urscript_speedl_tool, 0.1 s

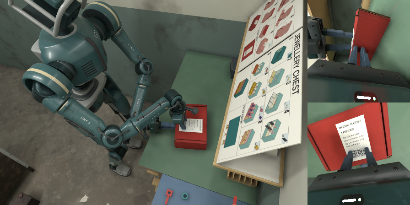R 52 951 552, 23 97 -5, -19 -1 -98, 36. L -4 983 558, 99 10 -9, -9 100 2, 10. Base. Camera 1041, -9 81 59, 99 11 0

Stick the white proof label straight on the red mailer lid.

speedl(in_tool([-0.006, 0.003, -0.001, 0.00, 0.00, 0.00]), a=5) # right
rq_move(170) # right
speedl(in_tool([0.000, 0.000, 0.000, 0.00, 0.00, 0.00]), a=5) # left
rq_move(232) # left
set_base([0.000, 0.000, 0.00])
